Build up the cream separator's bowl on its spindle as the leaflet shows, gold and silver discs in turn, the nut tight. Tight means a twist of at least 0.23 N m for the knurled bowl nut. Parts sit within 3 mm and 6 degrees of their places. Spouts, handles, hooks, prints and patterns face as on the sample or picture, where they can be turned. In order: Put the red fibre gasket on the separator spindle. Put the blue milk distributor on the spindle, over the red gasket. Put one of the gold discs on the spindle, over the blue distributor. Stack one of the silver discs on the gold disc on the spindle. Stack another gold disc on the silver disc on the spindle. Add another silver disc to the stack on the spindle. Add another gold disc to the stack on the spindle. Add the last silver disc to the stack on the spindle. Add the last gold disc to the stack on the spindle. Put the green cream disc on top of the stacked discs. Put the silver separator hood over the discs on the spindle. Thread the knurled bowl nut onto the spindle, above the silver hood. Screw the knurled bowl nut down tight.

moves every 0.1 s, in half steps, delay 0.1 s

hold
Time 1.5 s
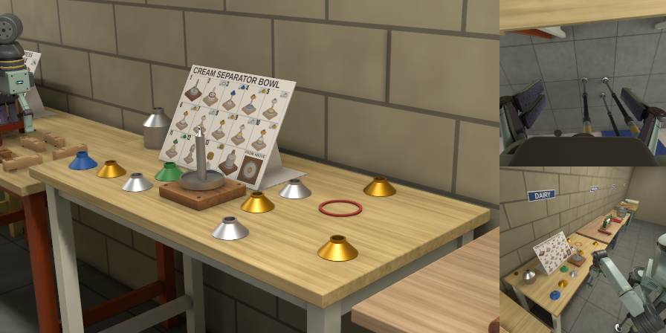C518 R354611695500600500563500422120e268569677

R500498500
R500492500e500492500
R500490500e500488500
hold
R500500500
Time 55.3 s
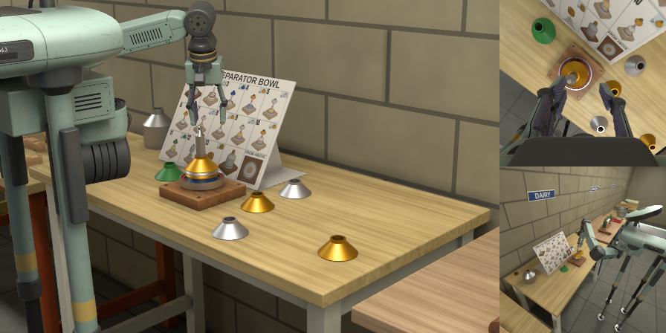C518 R476604689502598520599500489058e385570682

R602540490490500500500
R600554498490500500500
R594562506490500500500
R591568512490500500500
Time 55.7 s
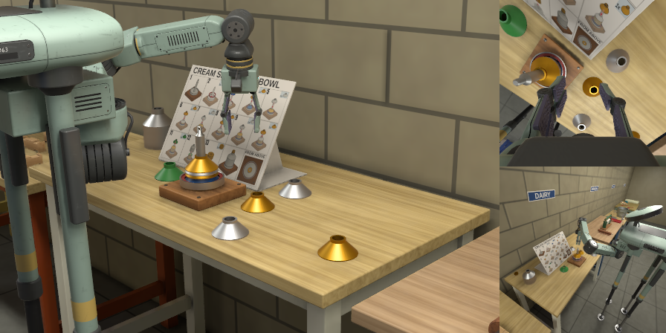C518 R497612687501599513599501489058e406569688

R587574516492500498500
R583576519492500498500
R581578521492500498500
R575574523492500500500
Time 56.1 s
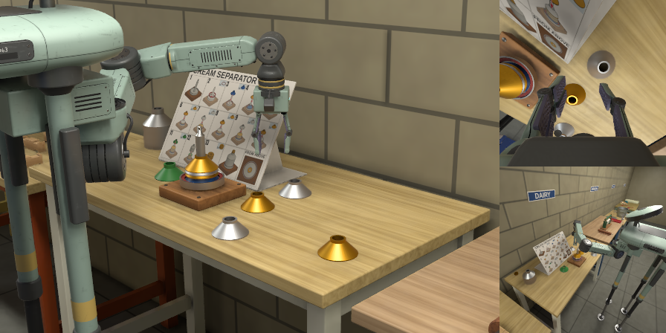C518 R514627690500600505599501489058e423576692

R565566521492500500500
R547550516494500498500
R524530511
R508512506
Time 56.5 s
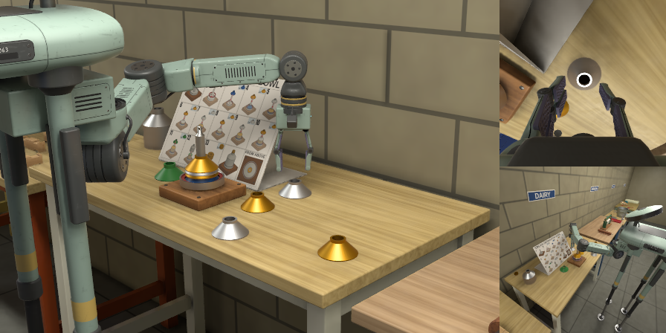C518 R526639694500600500599500489058e436584693

hold
hold
R500514498500502500490
R498526498500502500485
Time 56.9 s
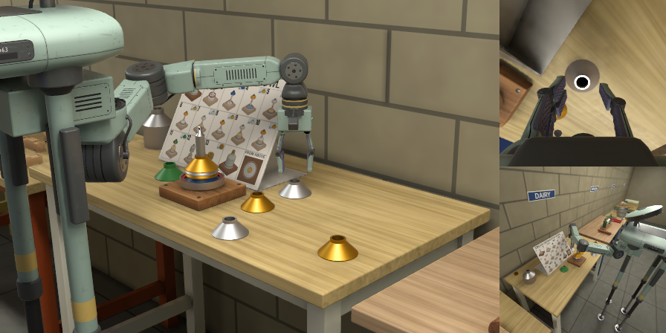C518 R527639695500600500599500489058e436585693

R498532498
R500528500
R500522500
R500514500
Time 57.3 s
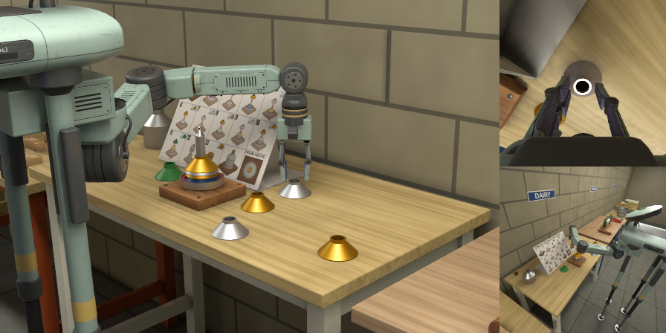C518 R527646694500600500599500488043e436588694

hold
hold
R500500500500500500477
hold
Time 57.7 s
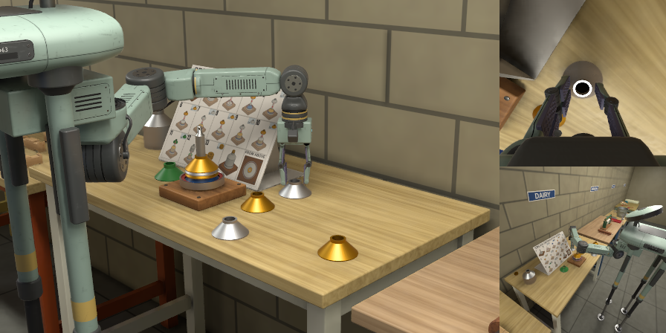C518 R527647694500600500599500488043e436589694

hold
hold
hold
hold
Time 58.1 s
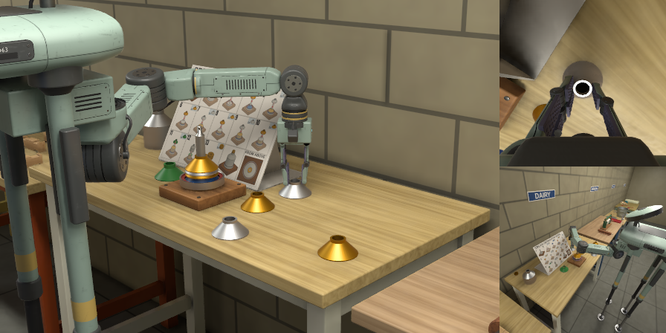C518 R527647694500600500599500488031e436589694

hold
hold
hold
hold
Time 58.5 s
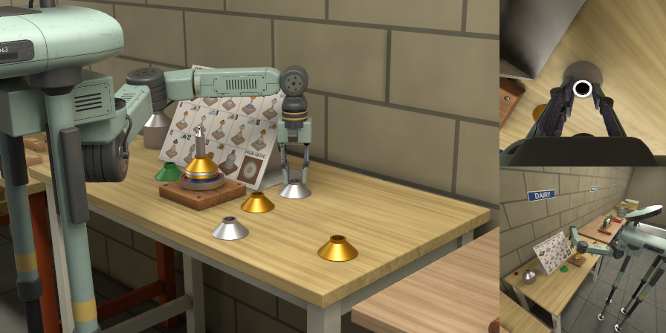C518 R527647694500600500599500488031e436589694

R492474496
R482446493
R465418487
R453408484
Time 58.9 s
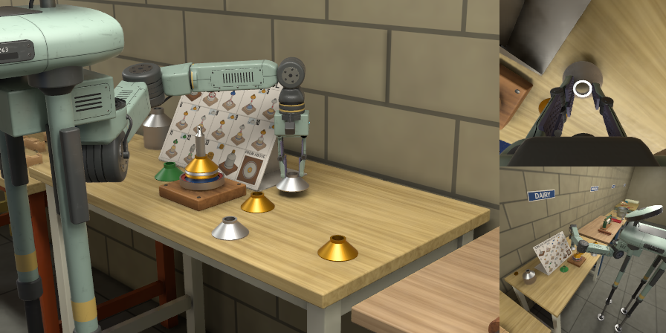C518 R524640693500600500599500488031e434586694

R443404482
R439408483
R433412487
R425414489
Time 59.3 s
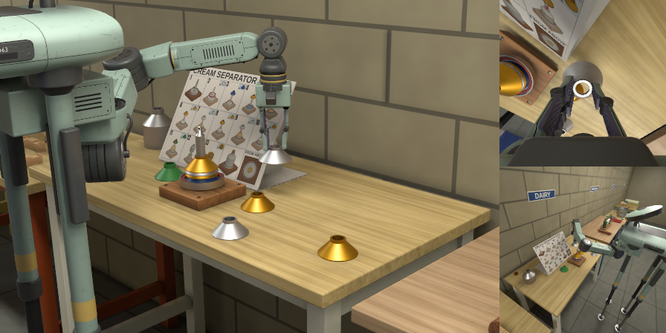C518 R512620690501600501599499488031e424576692

R420422493
R414428498
R408440504
R400450510
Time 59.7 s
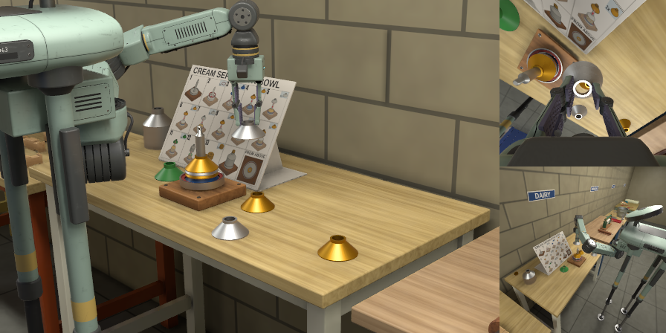C518 R495604689501600501599499488031e410570689

R397466516
R397482518e413506476
R411494520e421502471
R433500517e438484465
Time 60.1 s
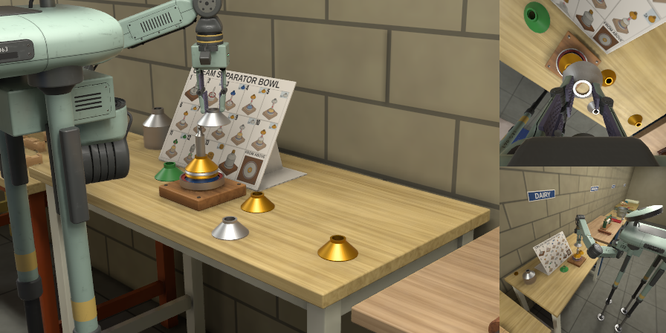C518 R474598692501600501599499488031e392570684

R464504509e465482473
hold
hold
hold
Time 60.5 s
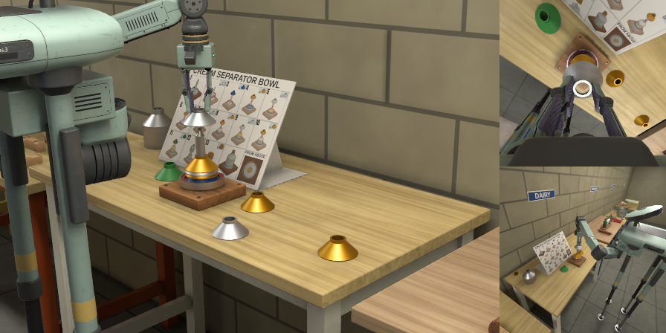C518 R468598693500600500599500488031e383567679

R500524502
R498550502500498500500
R498562502
R500560500
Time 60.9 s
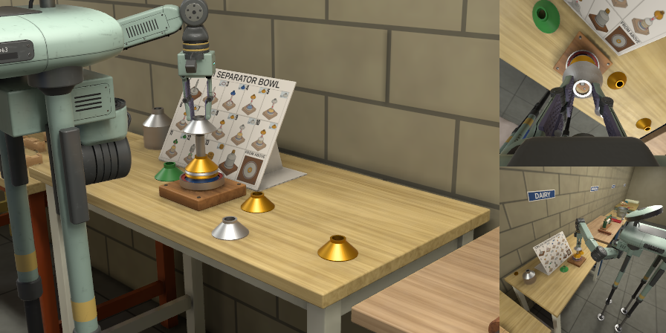C518 R467605694500600500599500489031e383570680

R502546498
R500540500
R500538500
R500546500
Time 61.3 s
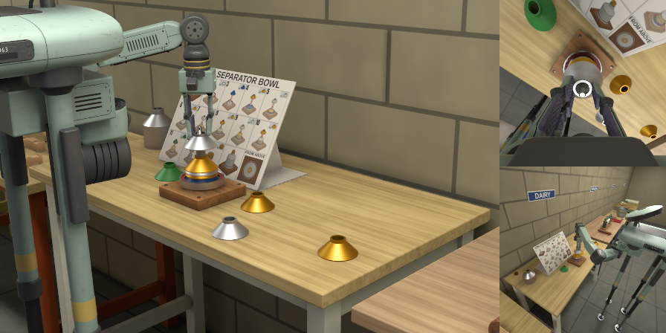C518 R468615694500600500599500489031e381575681

R500550500
R498548500
R500534500
R500518500500500500515
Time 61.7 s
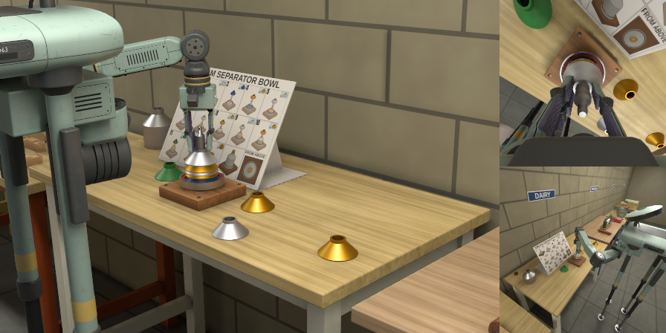C518 R467625694500600500599500489031e380580682

R500506500
hold
hold
hold
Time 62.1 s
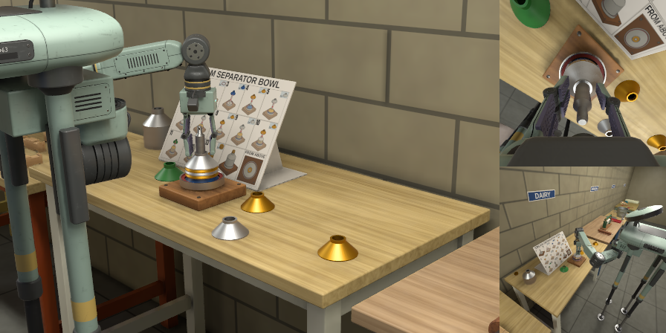C518 R468626694500600500599500489046e379581682

hold
R500472500500500500512e502480496
R500440500e506464492
R502412498
R510404490
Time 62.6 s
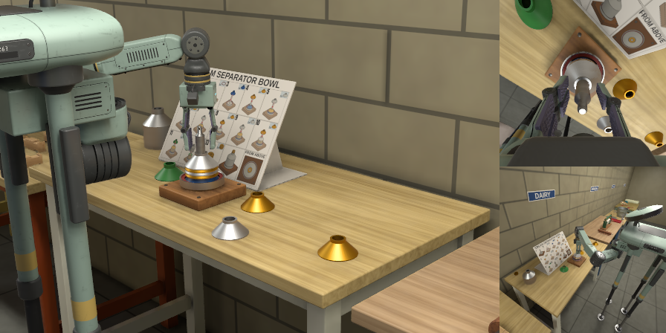C518 R467620694500600500599500489051e380577682

R531420465
R551448436
R565486421
R571510415e561470511
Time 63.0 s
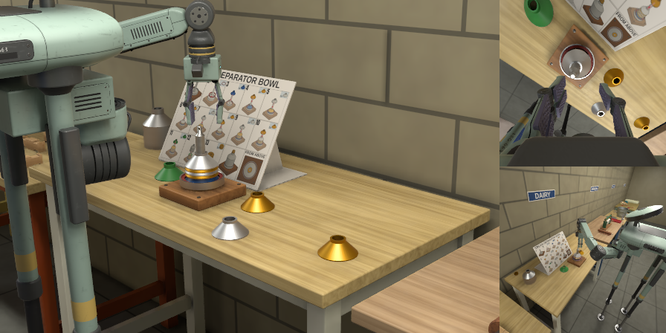C518 R475604684500600500599500489058e390566682

R571528417e565474511
R571534415e575498523
R571538417e585518530
R571538417e591516524
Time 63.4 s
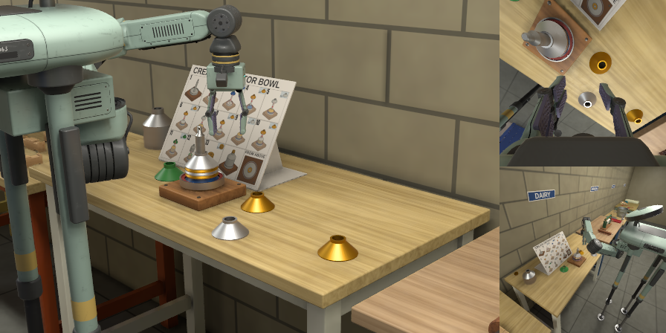C518 R488608669499600501599501489058e401564684

R571540415e601524524
R569540415e603522516
R567540419
R567540419e604516500
